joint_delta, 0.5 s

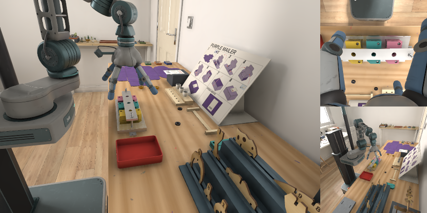R joints -57 81 -7 126 0 60 -71, 398 25 923, 0 0 -100, 69 72 0, 160, tips 0 -92 158, 123 0 139, 0 92 158, -124 0 138. Torso joints 519. Base. Camera 357 -639 1186, 23 86 -46, 97 -23 5

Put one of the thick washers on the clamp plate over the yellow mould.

R525483513453490533513463t500522500i501500499m500478500r501500500 B500500500
